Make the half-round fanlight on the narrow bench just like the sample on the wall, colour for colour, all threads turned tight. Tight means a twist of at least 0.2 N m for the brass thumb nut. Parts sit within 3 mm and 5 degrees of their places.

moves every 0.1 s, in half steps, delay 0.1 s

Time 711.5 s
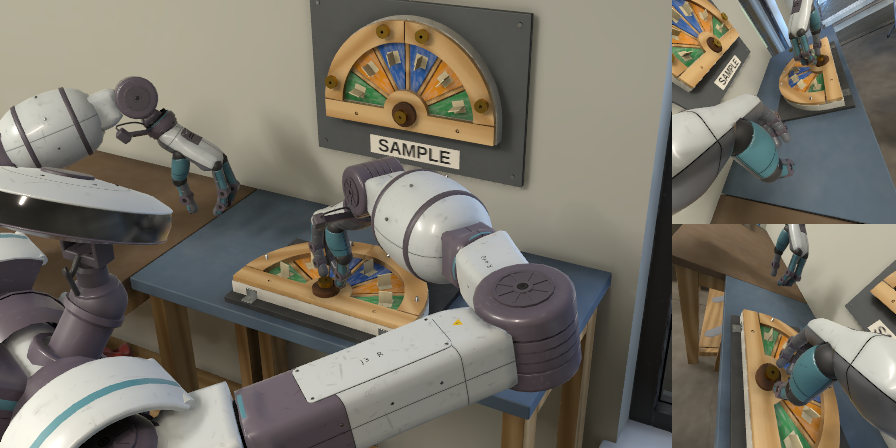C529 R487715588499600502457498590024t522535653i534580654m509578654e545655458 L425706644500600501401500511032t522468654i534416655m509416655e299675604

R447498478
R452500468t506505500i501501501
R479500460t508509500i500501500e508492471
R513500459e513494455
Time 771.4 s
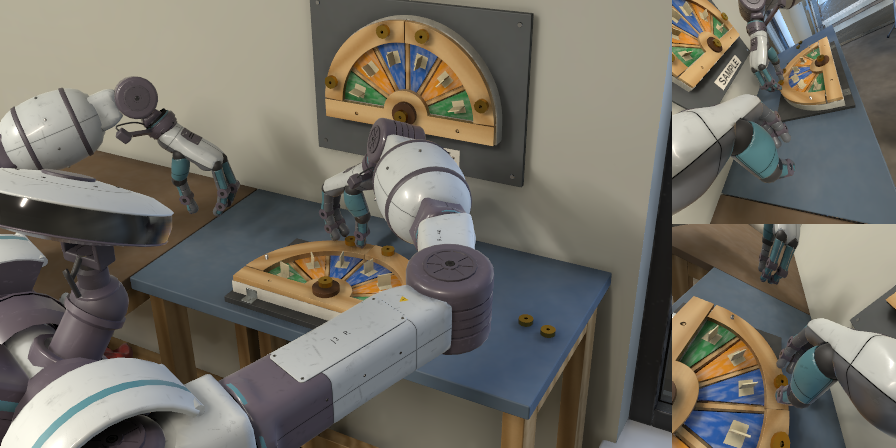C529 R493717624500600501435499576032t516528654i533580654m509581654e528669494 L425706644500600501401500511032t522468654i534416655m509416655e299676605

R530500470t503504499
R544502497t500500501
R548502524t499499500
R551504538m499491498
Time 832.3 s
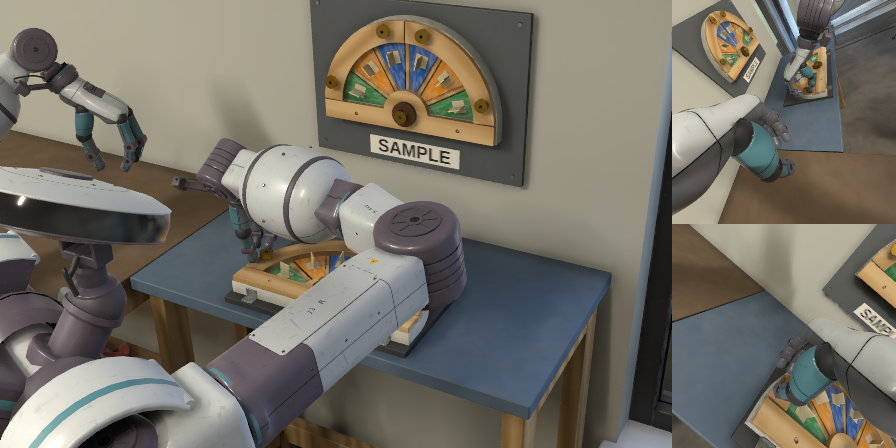C529 R450717616502600502534498594025t522535653i533580654m509580654e519657503 L382681648500600501400500502032t522468654i534416655m509416655e283683589

R535500464t499499500e531494464
R552502472m499491498
R551502482t499499500m499487497
R545502509i498491499m500490497
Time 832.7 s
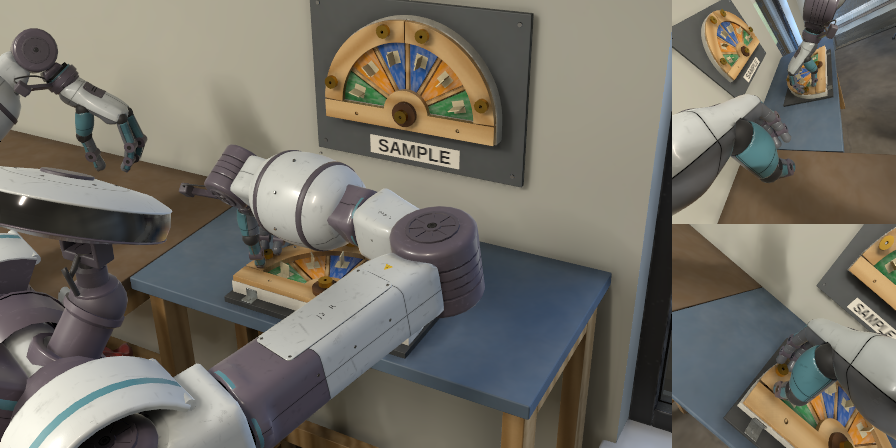C529 R456716611502600503534497594031t522535653i536591656m509583655e524656498 L382681648500600501400500502032t522468654i534416655m509416655e282683589

R527502536i498487498m500499499
R495500542i499492499m500502501
R465500534i500499500m500503501e472494532
R448500520i500502500e470488532
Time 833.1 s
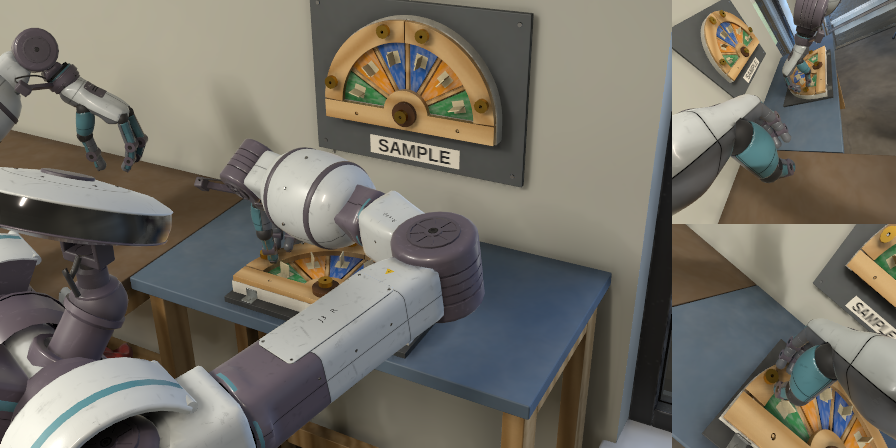C529 R460717616501600501534498594024t520534653i533578654m509580654e524658498 L382681647500600501400500502032t522468654i534416655m509416655e283683589

R445498512
R455500489t509508499
R472502466t506509499
R507502456t501502500
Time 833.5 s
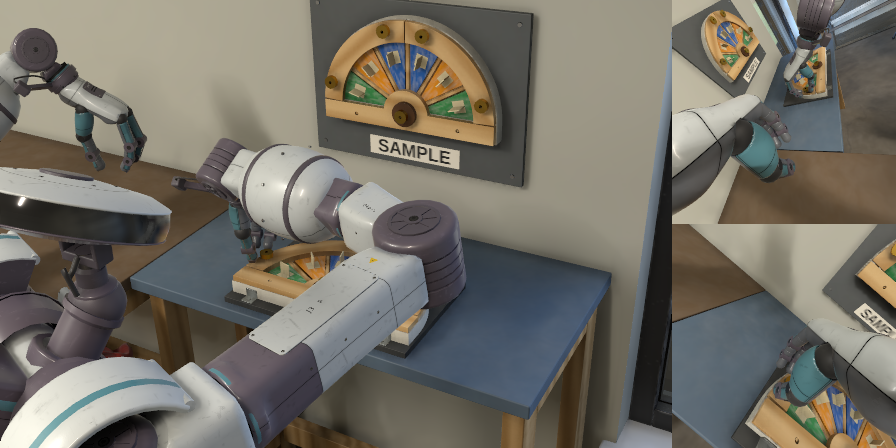C529 R450717616502600502534498594025t522535653i533580654m509581654e519657504 L381681648500600501400500502032t522468654i534416655m509416655e283683589

R537498465t499500500
R554502474m499491497e533502462
R553502484t499499500m499487496e529498466 Le500494498
R546502507m500490497e511502487
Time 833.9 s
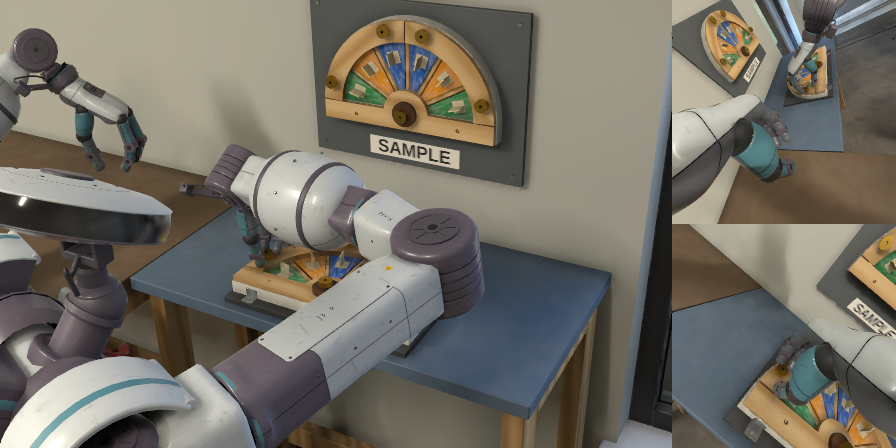C529 R456716611502600503534497594030t522536653i536590656m509583654e524657498 L382681648500600501400500502032t522468654i534416655m509416655e282684589

R526500534i498488498m500499500e493506510
R493502542m500502501e478500526
R465502534i500499500
R450500520i500502501m500502501
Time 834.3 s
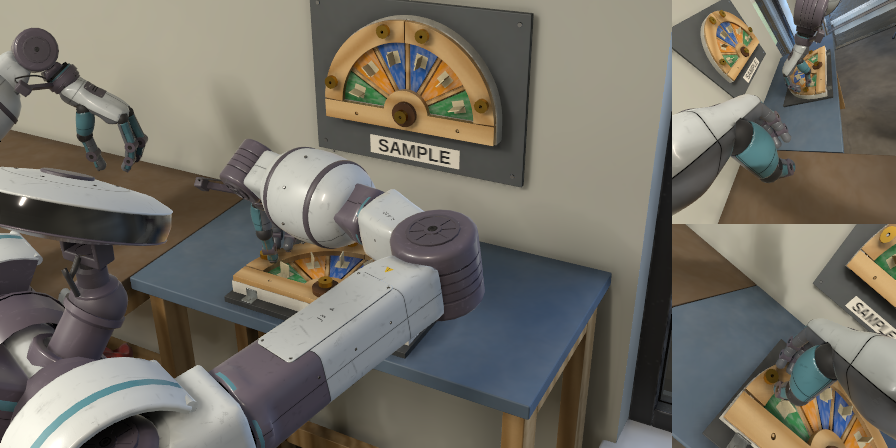C529 R460717616502600502534498594025t520534653i533579654m509580654e524657498 L382681647500600501400500502032t522468654i534416655m509416655e282683589

R447500512
R455500489t508508499i500501500
R470500466t506509499
R507500458t501502500e524492472
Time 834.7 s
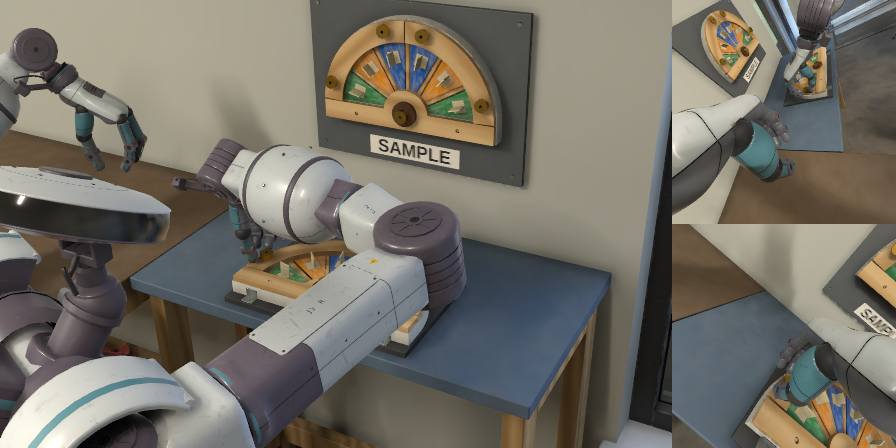C529 R450717616502600502534498594025t522535653i533580655m509581655e519657503 L381681648500600501400500502032t522468654i534416655m509416655e282683589

R535500466
R554502474t498499500m499491497
R552502478t499499500m499487496
R537504485i498492499m500490497
